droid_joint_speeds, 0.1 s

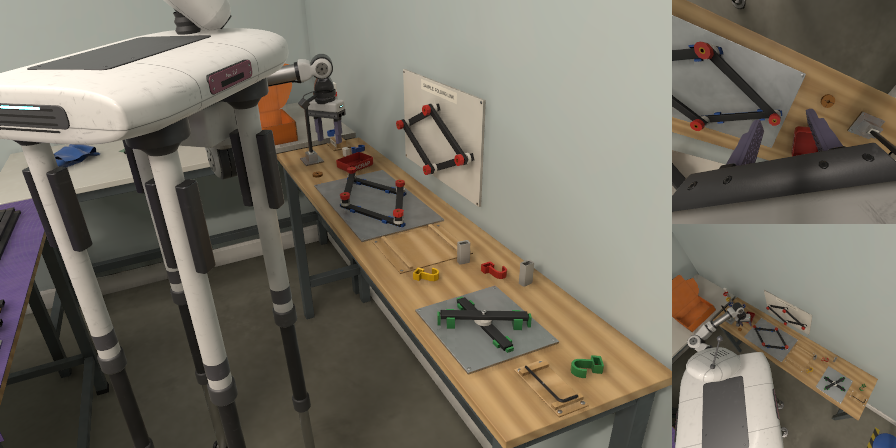R joints -50 101 79 113 76 94 128, 678 -61 167, 1 -1 -100, 21 98 -1, 60. Torso joints 574. Base. Camera -803 -767 723, 80 38 -47, 39 -92 -9

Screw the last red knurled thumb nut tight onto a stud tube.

[-0.03, 0.00, -0.02, 0.04, -0.01, 0.00, -0.01, 0.45, 0.000, 0.000, 0.000, 0.00]
